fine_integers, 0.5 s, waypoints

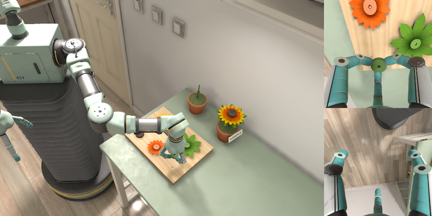R 451 43 302, 0 0 -100, 0 100 0, 142, tips 0 -82 147, 71 41 147, -71 41 147. L 404 640 76, 0 0 -100, -91 42 0, 27, tips 0 24 132, 18 -11 132, -17 -10 132. Base. Camera 986 568 1066, -66 2 -75, 3 100 0
45053,4321,30152,1,-31387,20,14210,0,-8182,14668,7069,4080,14675,-7069,4080,14674,40445,64045,7629,-16968,26402,11,2684,0,2388,13231,1787,-1057,13206,-1691,-994,13168,0,0,0

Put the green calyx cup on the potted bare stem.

45030,4346,30161,2,-31392,2,14210,0,-8180,14669,7068,4079,14675,-7068,4079,14675,31112,68115,14336,-16982,26435,2,1206,0,1808,12918,1183,-513,12837,-1191,-494,12869,-1,-2,-3
